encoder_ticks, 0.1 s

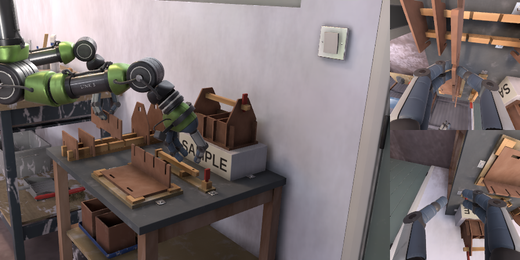R joints 49 -4 107 1 -58 -150, 414 -527 170, 35 11 -93, -32 95 -1, 28, tips 0 -23 145, 12 22 147, -12 22 147. L joints -30 -3 105 -5 -68 -145, 431 -17 148, -14 -25 -96, 99 -3 -14, 0, tips 0 10 144, 12 -7 146, -12 -7 147. Torso joints 791. Base. Camera -183 -1322 553, 58 75 -30, 80 -60 3
2602,1999,3270,2056,1386,346,28,0,-23,145,12,22,147,-12,22,147,1708,2011,3248,1994,1277,397,0,0,10,144,12,-7,146,-12,-7,147,791,0,0,2048

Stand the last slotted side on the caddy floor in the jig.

2601,1999,3270,2056,1386,346,28,0,-23,146,12,22,147,-12,22,147,1575,2054,3209,1918,1253,535,0,0,-17,128,12,14,134,-12,17,134,791,0,0,2048
